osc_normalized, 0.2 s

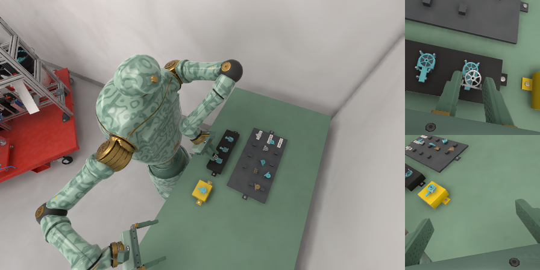R 349 -424 171, 58 60 -55, 69 -72 -5, 110. L 385 -2 77, 59 -6 -81, -8 -100 1, 29. Base. Camera 565 -361 916, -29 45 -85, 91 42 -8

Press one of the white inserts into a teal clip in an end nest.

[0.000, 0.000, 0.000, 0.000, 0.000, 0.000, -1.00, -0.028, 0.010, -0.017, 0.000, 0.000, 0.000, 1.00, 0.000, 0.000, 0.000]
